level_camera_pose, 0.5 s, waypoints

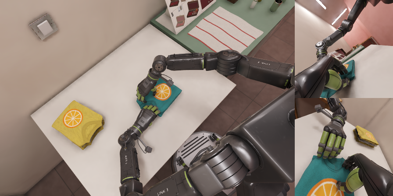R -28 914 422, 11 99 -4, -82 7 -56, 46, tips 15 16 124, 21 77 125, 4 78 125, -12 78 121, -28 79 109. L 9 912 328, 43 71 56, -43 70 -57, 12, tips 16 -32 124, 21 -59 126, 4 -60 125, -13 -59 122, -28 -61 109. Base. Camera 942, -4 91 42, 100 4 0
R493729356511599496418507444046t500500500i500500500m500500500r500500500l500500500 L502728332543571556457570443012t500500500i500500500m500500500r500500500l500500500 B500500500

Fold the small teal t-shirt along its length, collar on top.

Rt501500500m500501501 L502729331542571556457570443001t499492500i500511499m500510500r500511499l500511500
